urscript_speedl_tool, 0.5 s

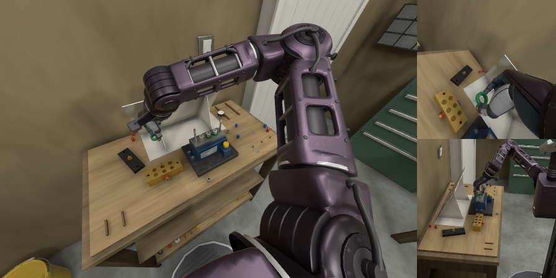R -165 303 299, -1 100 0, -76 0 65, 13, tips 13 21 104, 13 56 105, 6 38 54, -8 35 48, -18 34 44. Base. Head -32 47. Camera 540, 0 73 68, 100 0 0

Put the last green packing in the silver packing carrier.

speedl(in_tool([-0.217, -0.065, 0.010, 0.00, 0.01, -0.02]), a=5)
rq_move(255)
set_thumb([0.000, 0.000, 0.000])
set_index([0.000, 0.000, 0.000])
set_middle([0.000, 0.000, 0.000])
set_ring([0.000, 0.000, 0.000])
set_little([0.000, 0.000, 0.000])
set_base([0.000, 0.000, 0.000])
set_head([0.00, 0.00])
